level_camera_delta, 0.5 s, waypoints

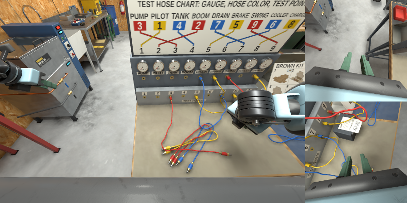R 370 388 244, 50 82 28, 49 0 -87, 27. L -437 290 361, -1 82 57, 100 1 0, 27. Base. Head 0 47. Camera 550, 0 73 68, 100 0 0

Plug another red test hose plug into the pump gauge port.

R462589430499578501500 L500501500 B500500500 E500500
